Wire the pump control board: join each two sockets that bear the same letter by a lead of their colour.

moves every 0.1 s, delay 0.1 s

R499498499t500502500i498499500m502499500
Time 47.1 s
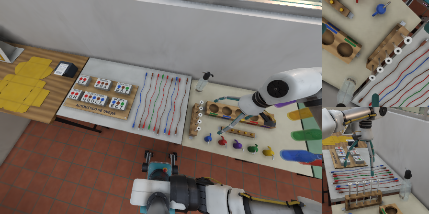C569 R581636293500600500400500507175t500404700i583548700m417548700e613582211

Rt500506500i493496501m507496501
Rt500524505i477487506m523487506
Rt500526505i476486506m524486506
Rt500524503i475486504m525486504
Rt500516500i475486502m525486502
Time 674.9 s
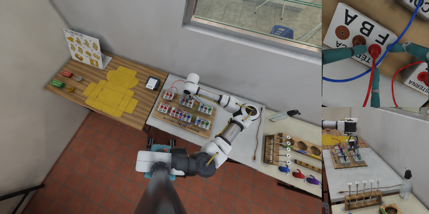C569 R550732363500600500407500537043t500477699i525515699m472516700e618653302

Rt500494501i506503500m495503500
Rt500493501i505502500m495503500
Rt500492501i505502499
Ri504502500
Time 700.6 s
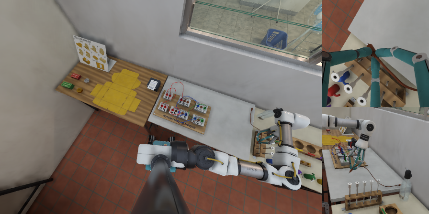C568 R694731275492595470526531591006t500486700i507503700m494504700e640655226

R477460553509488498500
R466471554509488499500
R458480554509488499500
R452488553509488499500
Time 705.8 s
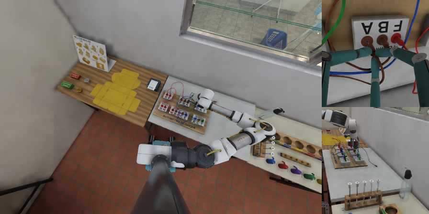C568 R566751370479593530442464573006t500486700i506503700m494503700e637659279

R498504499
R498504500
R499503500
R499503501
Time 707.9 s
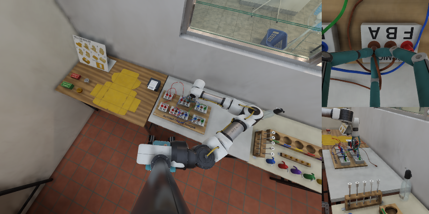C568 R566754370499600502438497578004t500489700i507502700m494502700e626656301

hold
hold
hold
Ri499502500m501501500
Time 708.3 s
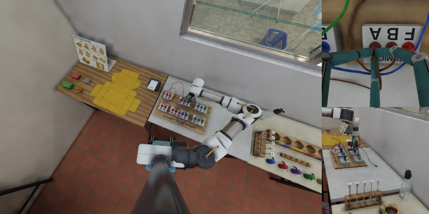C568 R566754370500600500438500579004t500489700i507502700m494502700e625656303

Rt500506499i498504500m502502500
Ri497504500
Rt500506499i496501499m503499499
Rt500507498i495498498m504496498
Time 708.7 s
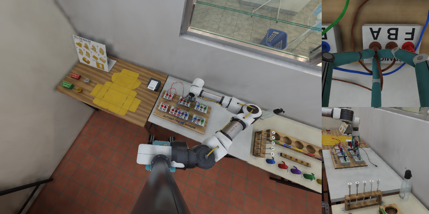C568 R566754370500600500438500579004t500492700i506507700m493506700e625656303

Rt500507497i495494497m505493497
hold
hold
Rt500505499i499496500
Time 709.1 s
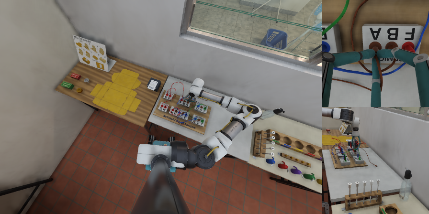C568 R566754370500600500438500579003t500493699i506506700m493505700e625656303

Ri499494500
Ri498492500
Rt500507498i497492498m504495498
Rt500508497
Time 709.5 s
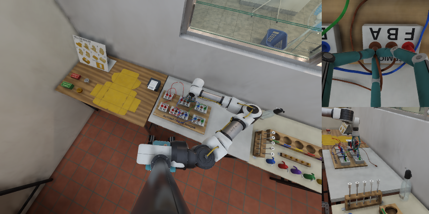C568 R566754370500600500438500579003t500492700i507504701m494505699e625656303

Ri497494498m503496499
R499501500
R499503500
R499506499
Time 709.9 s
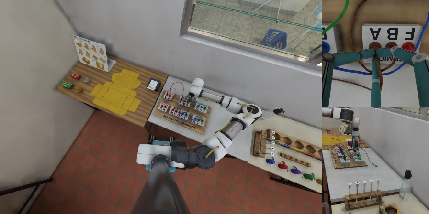C568 R566754370500600500438500579003t500492700i507503700m494505700e625656303

R500509498
R500510497
R500510498
R500512497t500506498m502496499
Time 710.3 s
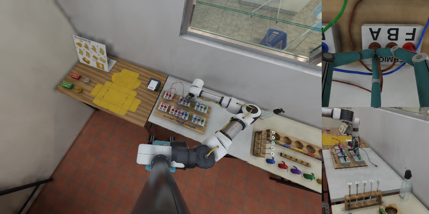C568 R566756370500600501438500578003t500493699i507504700m494505700e625657304

R501514497
R501515496t500504499
Ri498496499
R500507497
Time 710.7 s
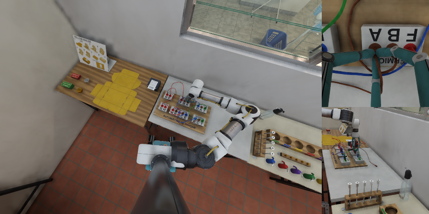C568 R567758371500600501438499578003t500492699i507503700m494505699e625658304

R500501498m502498500
R500498499
hold
R499499499
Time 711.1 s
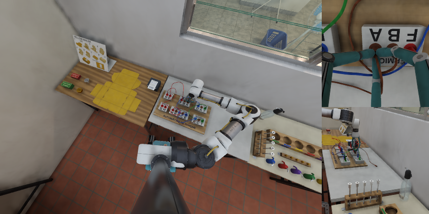C568 R567757370500600500438500579004t500492699i508504700m494506700e625658304

hold
Ri497496499
hold
Rt500497499i504502500m497502499
Ri503502499
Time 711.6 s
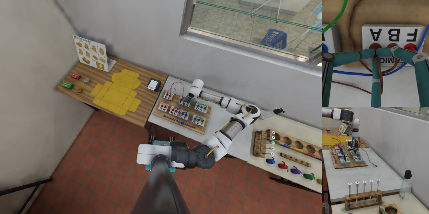C568 R567757370500600500438500579004t500492700i508504700m494506700e625658304

hold
Rt500497499i504502500m495502500
Rt500496500i502501501m496502501
Rt500495501m497501501
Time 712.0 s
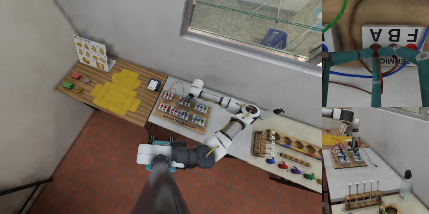C568 R567757369500600500438500579011t500489698i511506699m491508699e624658303

Rt500494501i500501500m498500501
Rt500494500m499499500
R499498499t500495500m499499500
Rt500494501i501501500
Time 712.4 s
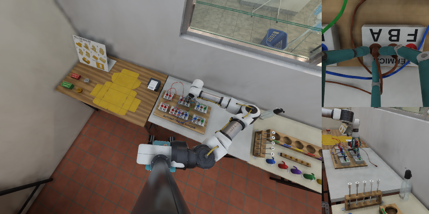C568 R566757370500600500438500579019t500481699i513507700m487508700e624658303

Rt500494501
Rt500494501
Rt500495500
Rt500495500
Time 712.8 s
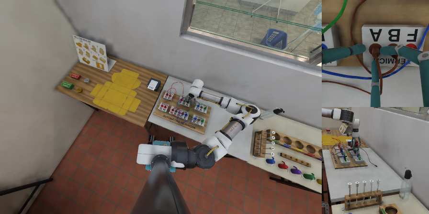C568 R566757369500600500438500579025t500474700i513508700m487508700e624658303

Rt500495500
R499492499t500495500
R499481499t500495500
R499465499t500495500
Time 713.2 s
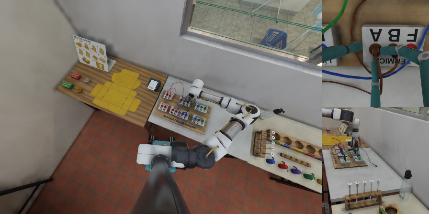C568 R567757369500600500438500579029t500467700i514508700m487508700e625658303

R499451499t500495500e504480495
R500440499t500496500e506474492
R503434499500498500500
R511434499499495500500
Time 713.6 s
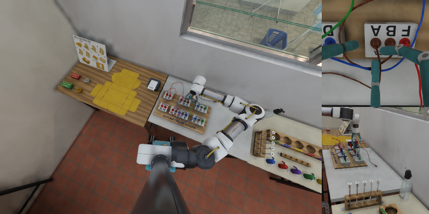C568 R567744370500600501438500579034t500461700i514508700m487508700e626652302

R523438501499492500500
R538450502499489500500
R552464503499487499500
R561479504499486499500e514497475
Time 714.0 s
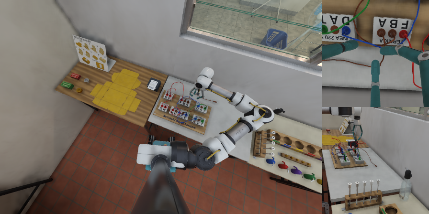C568 R573724370500600500432500574034t500460700i514508700m487508700e629644297

R566489504499486499500e513501476
R568495505500486499500e511501479
R569499505500486499500
R568503505500486498500
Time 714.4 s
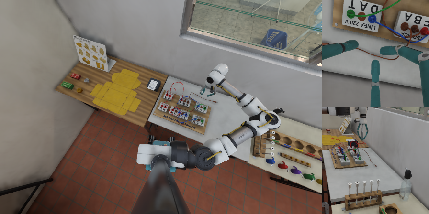C568 R594719372500600499422501562034t500460700i514508700m487508700e633644289

R567509505500486498500
R564517504500486498500
R560527504500486499500
R553537503500486499500
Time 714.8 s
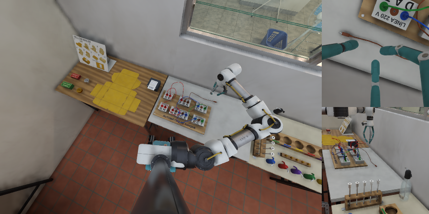C568 R617722374501600499413502549034t500460700i514508700m487508700e635646285

R544547503500486498500e499513504
R534555502500486498500
R524561501500486498500
R515564500500487499500
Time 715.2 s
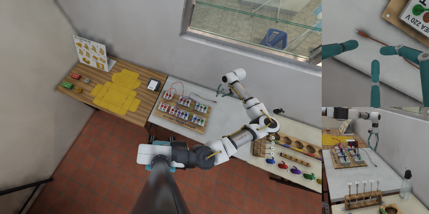C568 R632737376502600499406502534034t500460700i514508700m487508700e635651285

R508563499501488499500
R504557499501491499500e494520511
R501549498e494517511
R499534499
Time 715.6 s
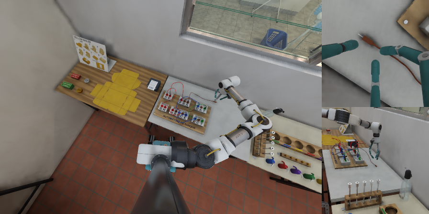C568 R637758376503600499402503521034t500460700i514508700m487508700e633658288

R499519499
hold
hold
hold
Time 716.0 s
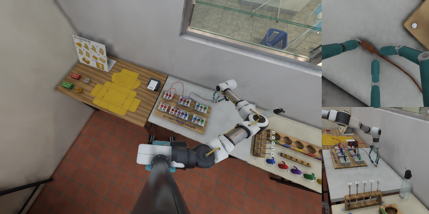C568 R637767376503600499402504519034t500460700i514508700m487508700e632660290

R498498499
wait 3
R498497499
hold
hold
R501503500500503499500
R503509501500507499500
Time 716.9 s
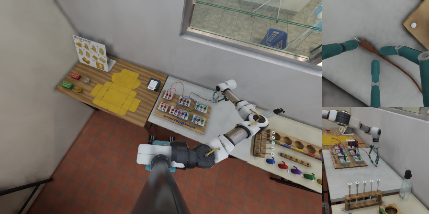C568 R637767376503600499402504519034t500460700i514508700m487508700e632660290

R504514501500508499500
R504514502500507500500
R502512501500505500500
R501510500
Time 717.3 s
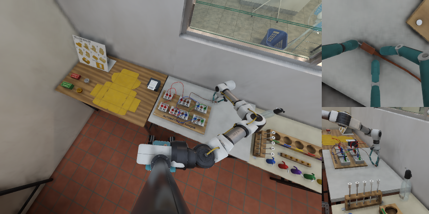C568 R638772377504600499404504527034t500460700i514508700m487508700e631662292

R499506499
hold
Rt500500499
hold
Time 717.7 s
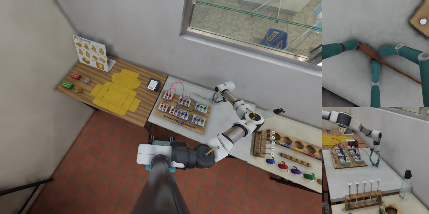C568 R639774377504600499404504529035t500460700i514508700m487508700e630663293

hold
hold
Rt500501500
Rt500501501
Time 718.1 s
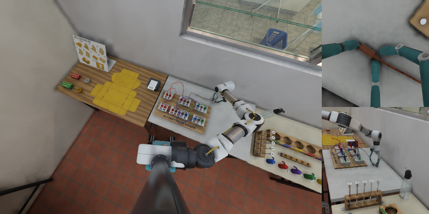C568 R639774377504600499404504529035t500459699i514508700m487508700e630663293

Rt500502501
hold
hold
hold
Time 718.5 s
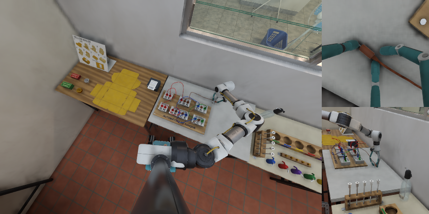C568 R639774377504600499404504529034t500461700i514508700m487508700e630663293

Rt500499500i496498500m504498500
Rt500498499m503498500
Rt500497499i496498500m503498500
Rt500498499i496497500m504498500
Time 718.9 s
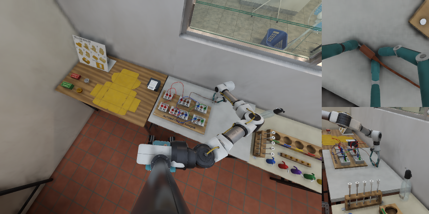C568 R639774377504600499404504529030t500460699i510506700m490506700e630663293

Rt500499500i496497500m504498500
Rt500501501
Ri496498499m504497500
Rt500503501i494498498m505497499
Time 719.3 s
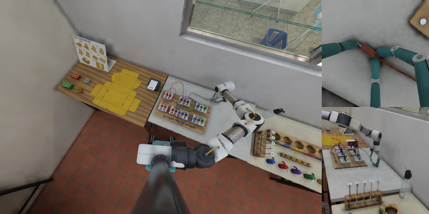C568 R639774377504600499404504529026t500458700i507504700m492504700e630663293

Rt500502500i494498498m505497499
Ri498500499m502500499
Rt500499500i501501500m500501500
Rt500499500m499501500
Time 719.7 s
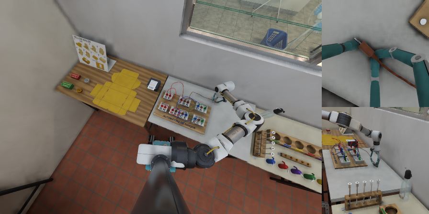C568 R639774377504600499404504529020t500461700i504502699m495502700e630663293

hold
hold
hold
hold
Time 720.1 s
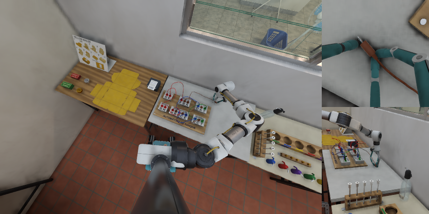C568 R639774377504600499404504529023t500460700i506503699m494503700e630663293

hold
hold
hold
hold
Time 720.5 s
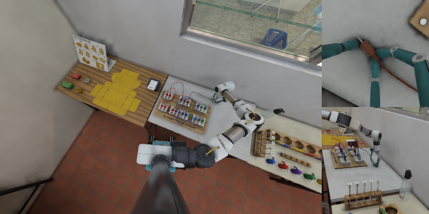C568 R639774377504600499404504529023t500460700i506503699m494503700e630663293

hold
R499498499498500493500
R499497499496500486500
R498497499495500481500
R499496499494500479500
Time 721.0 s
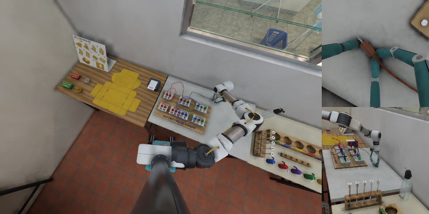C568 R639774377510599497405510528023t500460700i506503699m494503700e629663294

R499497499494500479500e485502522
R500497499494500480500
R499497500496500485500
hold
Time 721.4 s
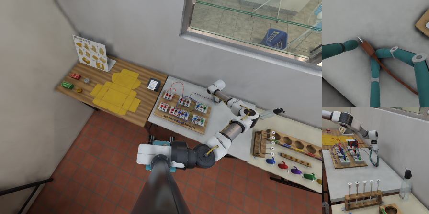C568 R641774376532594491410534527023t500460700i506503699m494503700e625663300

hold
hold
hold
R500498499500507500500
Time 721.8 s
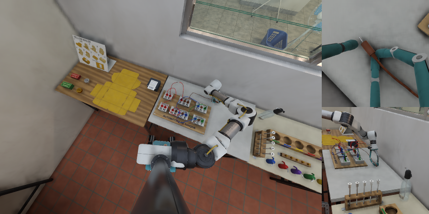C568 R642773376539591489413541526023t500460700i506503699m494503700e624664303

R501498499500514500500
R501498499500520500500
R501498499500521500500
R500498499500516500500
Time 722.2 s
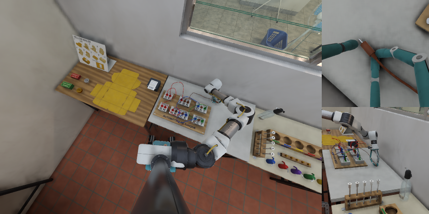C568 R642773376537591484416541537023t500460700i506503699m494503700e622665305

hold
hold
hold
hold
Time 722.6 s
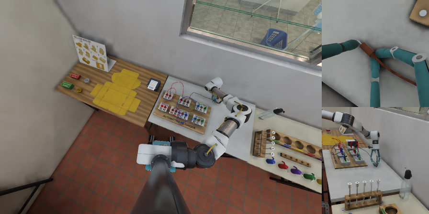C568 R642774376535591479422541548023t500460700i506503699m494503700e620666307

hold
hold
R500498499
hold
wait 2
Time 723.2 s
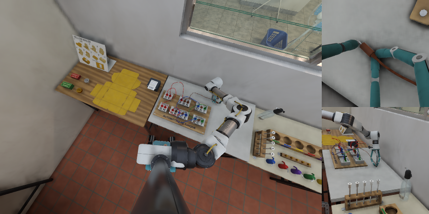C568 R642774376535591479422541548023t500460700i506503699m494503700e620666307

Rt500507500
Rt500503501
Rt500503501
Rt500504501
hold
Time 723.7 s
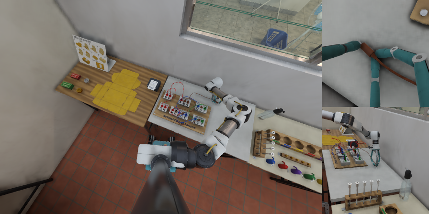C568 R643774376535591479422541548020t500464701i506503699m494503700e620666307

Rt500505500
Rt500506500
Rt500506500
Rt500506500
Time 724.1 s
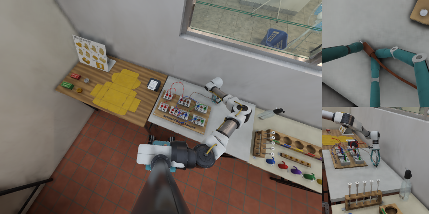C568 R643774376535591479422541548015t500471701i506503699m494503700e620666307

Rt500506500
Rt500506499
Rt500507499i500499500m501500499
Ri500498500
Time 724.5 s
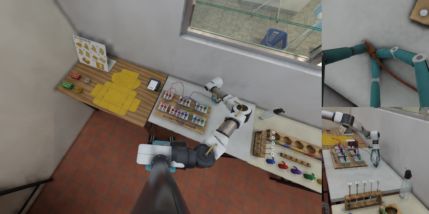C568 R643774376535591479422541548012t500477701i506504700m494504700e620666307

Ri499496500
Ri499494499m502498499
Ri498493498m502497499
R499498499499500499500i497493498m502496499
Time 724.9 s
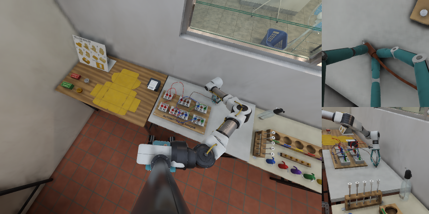C568 R643774376535591479422541548011t500479701i506504700m494504700e620666307

R498498499498500497500
R498498499497500495500
R497498500497500494500
R497498500497500494500
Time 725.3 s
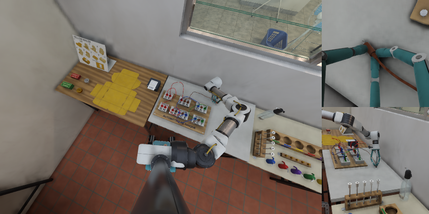C568 R643773376537590477423544547010t500478701i506503700m494502699e619666309

R497498500497500494500
R498498499496500494500
R497499500496500494500
R497499500496500493500
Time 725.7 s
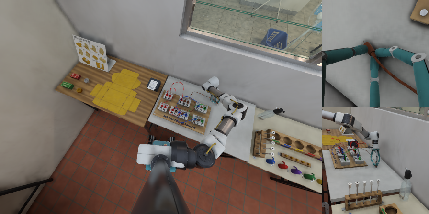C568 R642773376543586474427550546010t500479701i506502700m494501699e615668312

R497498500496500493500
R497498500496500494500
R498498499496500494500
R498498499496500494500
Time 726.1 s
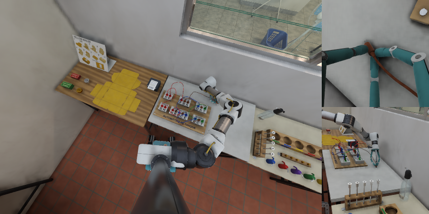C568 R642773376549582470431558543009t500479701i506501700m495501699e611670315

R498498499497500493500
R497498500497500493500
R497499500496500494500e481509512
R497499499497500495500
